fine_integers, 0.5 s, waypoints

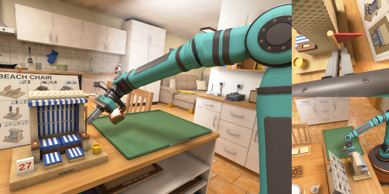R 524 499 900, -31 64 -71, 90 44 0, 6. Base. Camera -127 427 1136, 95 -24 -18, -22 -97 9
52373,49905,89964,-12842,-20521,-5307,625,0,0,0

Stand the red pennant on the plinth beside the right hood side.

52363,49965,89977,-12844,-20520,-5309,2125,-1,0,0
